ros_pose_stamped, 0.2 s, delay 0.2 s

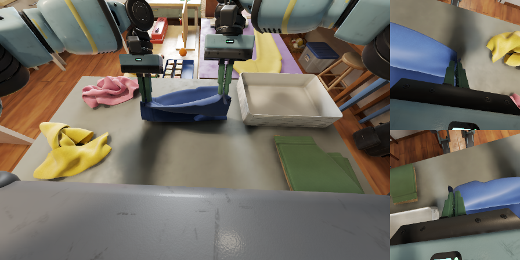R 480 -65 176, -62 0 -79, 0 100 0, 4. L 500 169 117, -61 -1 -79, -1 100 -1, 5. Base. Camera 203 2 426, 51 2 -86, 4 -100 0
right_pose: {position: {x: 0.4796, y: -0.0645, z: 0.1764}, orientation: {x: 0.001, y: -0.945, z: -0.001, w: 0.326}}
right_gripper: {position: 0.0036}
left_pose: {position: {x: 0.5001, y: 0.1693, z: 0.1166}, orientation: {x: 0.004, y: -0.946, z: 0.006, w: 0.324}}
left_gripper: {position: 0.0049}
base: {forward: 0.0000, left: 0.0000, turn_left: 0.000}

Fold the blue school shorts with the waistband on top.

right_pose: {position: {x: 0.4840, y: -0.0643, z: 0.1535}, orientation: {x: 0.001, y: -0.945, z: -0.002, w: 0.327}}
right_gripper: {position: 0.0000}
left_pose: {position: {x: 0.5029, y: 0.1694, z: 0.1047}, orientation: {x: 0.005, y: -0.946, z: 0.005, w: 0.324}}
left_gripper: {position: 0.0000}
